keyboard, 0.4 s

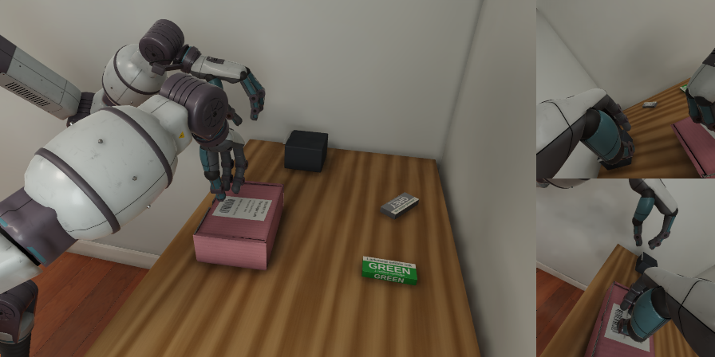R -96 419 662, 0 100 -3, 37 3 93, 18, tips 22 38 153, 30 77 154, 6 77 154. L -60 330 859, 36 93 -2, -93 36 4, 23, tips 21 -36 153, 30 -79 155, 6 -80 154. Base. Camera 534, -1 51 86, 100 1 0

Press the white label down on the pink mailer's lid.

R> a1 r35 s10 z16 thumb 0 -9 0 index 0 9 0 middle 0 9 0 L> z16 thumb 0 9 0 index 0 -9 0 middle 0 -9 0
